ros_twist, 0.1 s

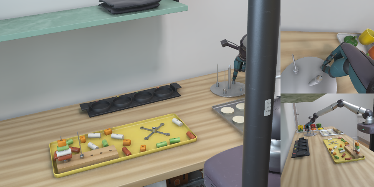R 750 -316 863, 15 21 -97, 80 -60 0, 0, tips 15 37 125, 16 54 126, 7 45 64, -10 41 58, -22 41 52. Base. Camera -553 526 1498, 87 -26 -41, -32 -94 -9

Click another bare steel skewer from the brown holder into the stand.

twist: {linear: {x: -0.002, y: -0.002, z: 0.098}, angular: {x: 0.00, y: 0.00, z: 0.00}}
gripper: {position: 0.010}
thumb: {thumb_x: 0.000, thumb_y: -0.029, thumb_z: -0.005}
index: {index_x: -0.005, index_y: 0.042, index_z: -0.001}
middle: {middle_x: 0.000, middle_y: 0.000, middle_z: 0.010}
ring: {ring_x: 0.001, ring_y: -0.001, ring_z: 0.017}
little: {little_x: -0.008, little_y: -0.001, little_z: 0.018}
cmd_vel: {linear: {x: 0.000, y: 0.000}, angular: {z: 0.00}}
